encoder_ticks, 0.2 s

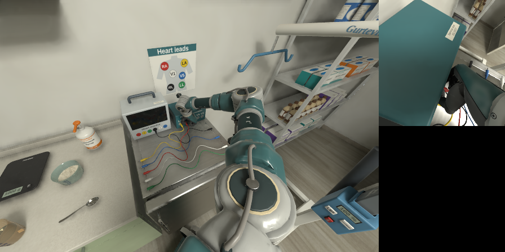R joints 77 75 -101 79 -111 68 -45, 493 -549 886, 35 20 -92, -43 -84 -34, 0, tips 16 35 106, 19 55 108, 7 45 63, -10 43 56, -22 42 51. Torso joints 752. Base. Head -53 44. Camera 100 -70 1477, 43 -57 -70, -80 -60 0
2925,2905,904,2948,787,2826,1541,0,16,35,106,19,55,108,7,45,63,-10,43,56,-22,42,51,752,0,0,2048,1445,2551

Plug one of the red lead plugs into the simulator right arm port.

2926,2908,905,2950,786,2826,1541,0,17,39,103,20,50,105,7,45,63,-10,43,56,-21,42,51,752,0,0,2048,1446,2551
